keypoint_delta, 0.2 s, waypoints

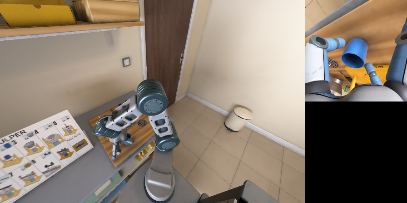R -179 638 348, 17 94 31, -88 0 47, 73, tips 0 -46 158, 124 0 138, 0 46 158, -124 0 138. Base. Camera 701, 0 66 75, 100 0 0

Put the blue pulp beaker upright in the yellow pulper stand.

R501499500503501498495501502i500500500m500499500r500500500
